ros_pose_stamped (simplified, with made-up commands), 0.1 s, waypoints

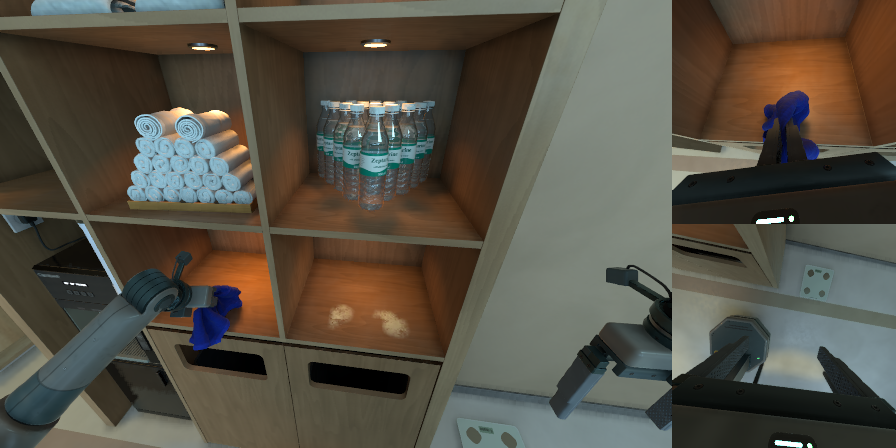R 382 -384 1074, 0 0 -100, 0 -100 0, 128. L 638 426 958, 64 9 -76, 13 -99 0, 9. Base. Head 6 29. Camera 144 9 1508, 87 9 -48, 10 -99 0
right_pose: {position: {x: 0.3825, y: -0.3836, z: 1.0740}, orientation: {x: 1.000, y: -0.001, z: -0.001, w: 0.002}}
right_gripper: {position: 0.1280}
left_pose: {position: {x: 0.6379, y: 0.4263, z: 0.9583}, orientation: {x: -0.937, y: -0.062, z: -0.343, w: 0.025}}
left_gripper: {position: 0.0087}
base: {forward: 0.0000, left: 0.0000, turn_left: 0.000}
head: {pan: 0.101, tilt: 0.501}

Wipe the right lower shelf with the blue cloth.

right_pose: {position: {x: 0.3823, y: -0.3830, z: 1.0743}, orientation: {x: 1.000, y: -0.001, z: 0.000, w: -0.001}}
left_pose: {position: {x: 0.6371, y: 0.4255, z: 0.9590}, orientation: {x: -0.937, y: -0.062, z: -0.342, w: 0.024}}
left_gripper: {position: 0.0047}
base: {forward: 0.0003, left: -0.0003, turn_left: 0.000}
head: {pan: 0.091, tilt: 0.495}
